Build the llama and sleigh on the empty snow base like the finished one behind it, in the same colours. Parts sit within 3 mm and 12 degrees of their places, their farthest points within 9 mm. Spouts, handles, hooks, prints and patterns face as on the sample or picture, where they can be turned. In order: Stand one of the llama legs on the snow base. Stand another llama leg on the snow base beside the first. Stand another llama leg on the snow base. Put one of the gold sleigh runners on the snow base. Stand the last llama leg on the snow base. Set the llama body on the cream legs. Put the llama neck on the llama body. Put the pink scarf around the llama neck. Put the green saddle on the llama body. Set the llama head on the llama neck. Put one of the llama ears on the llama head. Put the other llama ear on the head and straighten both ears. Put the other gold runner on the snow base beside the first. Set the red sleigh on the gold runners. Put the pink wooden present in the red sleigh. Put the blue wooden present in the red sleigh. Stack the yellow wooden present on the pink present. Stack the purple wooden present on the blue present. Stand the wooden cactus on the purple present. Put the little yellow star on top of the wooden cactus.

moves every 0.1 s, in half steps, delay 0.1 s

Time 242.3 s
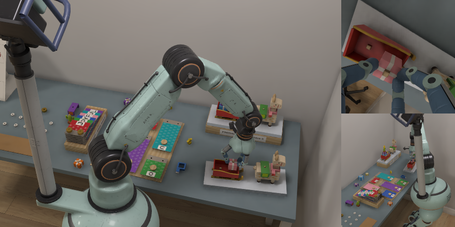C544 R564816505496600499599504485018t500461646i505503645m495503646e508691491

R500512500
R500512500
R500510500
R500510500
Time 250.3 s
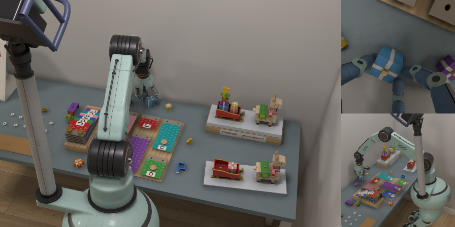C544 R468831616504599512411498545031t500453646i510506647m490506647e460713543

Rt500500501i495497500m504497500
Rt500501500m501499499
Rt500508499i492495495m507495495
Rt500516497i486491490m514491490
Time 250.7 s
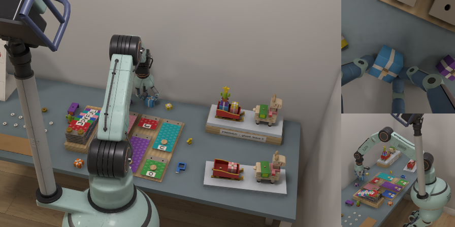C544 R468831616504599512411498545027t500453647i507504648m492505647e460713543

Rt500520496i482488485m520489486
hold
Rt500519496i481489486m519489487
hold
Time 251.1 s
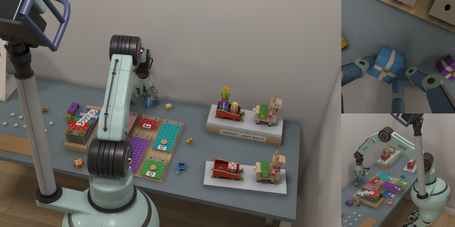C544 R468831616504599512411498545023t500455647i505503646m494503645e460713543

hold
R506484493500502500500
R512468482498506500500
R530462460498514500500
